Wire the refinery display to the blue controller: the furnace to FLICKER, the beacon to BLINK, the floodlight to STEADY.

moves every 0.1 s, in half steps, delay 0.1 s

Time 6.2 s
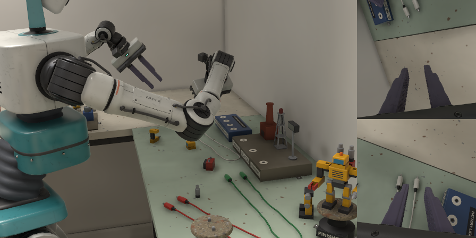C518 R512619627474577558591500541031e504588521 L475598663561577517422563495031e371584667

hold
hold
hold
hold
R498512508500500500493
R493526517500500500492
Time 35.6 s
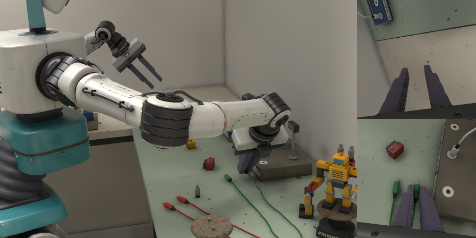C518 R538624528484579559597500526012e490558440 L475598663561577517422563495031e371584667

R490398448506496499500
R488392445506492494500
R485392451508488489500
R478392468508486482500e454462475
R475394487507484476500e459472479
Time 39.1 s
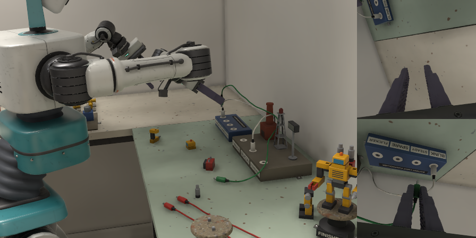C518 R534611625574561530464498593012e507556535 L475598663561577517422563495031e371584667

R508528502
R502514499500500500500
hold
hold
hold
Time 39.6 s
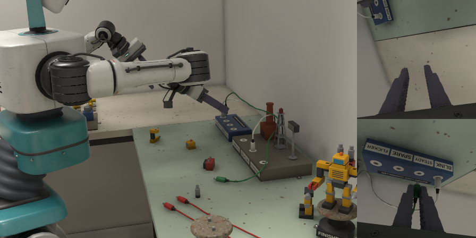C518 R535616625575560529464500593012e506558536 L475598663561577517422563495031e371584667

R500506500
R498514501498498501500
R499516503
R500516500
R500516500499500498500
R500514500
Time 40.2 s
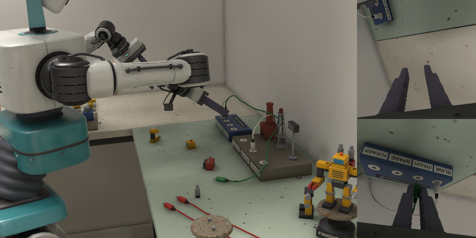C518 R535619625574560529463501593012e506560536 L475598663561577517422563495031e371584667

R500514500501500502500
R499516498500500504500
R497522499498500505500
R496530497497500506500
R496538497495500507500
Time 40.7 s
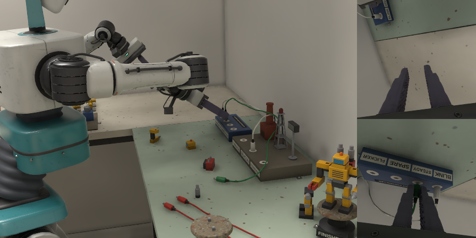C518 R535621626574560529463500593012e506561536 L475598663561577517422563495031e371584667

R494544497494498510500
R494540497
hold
R496522497497500506500
R497510499497500504500
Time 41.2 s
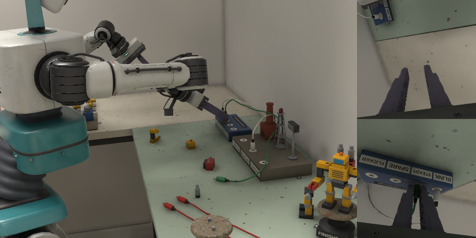C518 R535622626574560529463500593012e505562537 L475598662561577517422563495031e371584667

R499502498498500501500
R499498498499500498500e501504497
hold
R500496500
R500496500500500500500
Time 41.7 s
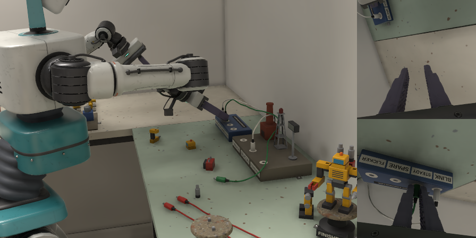C518 R535622626574560529463501593012e506562536 L475598663561577517422563495031e371584667

hold
R499496498500500500519
hold
hold
hold
hold
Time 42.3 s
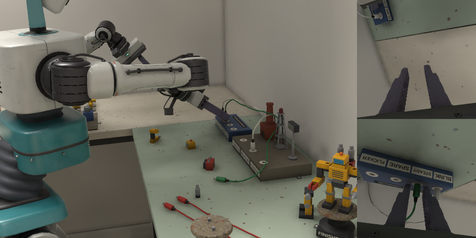C518 R535622625574560529463501593031e506562536 L475598663561577517422563495031e371584667

hold
hold
R500502500
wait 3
R488488495
R479474486
R478464476
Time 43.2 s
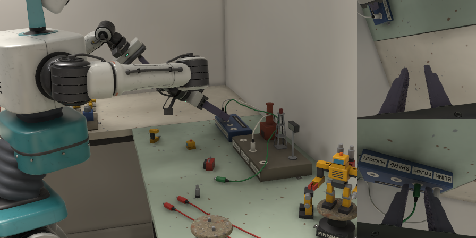C518 R533620625574560529463501593031e506560535 L475598663561577517422563495031e371584667

R481464460
R492470439502500508500
R502474419504502516500
R508480405504504525500
R513486398506504533500
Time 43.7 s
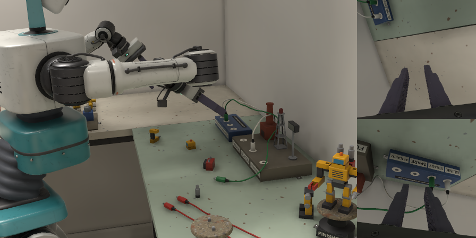C518 R530612611571564530463497593031e512556523 L475598663561577517422563495031e371584667

R515492394506506540500
R513498393506508545500
R510502397505512547500
R509506399504514550500
R507510403505516552500
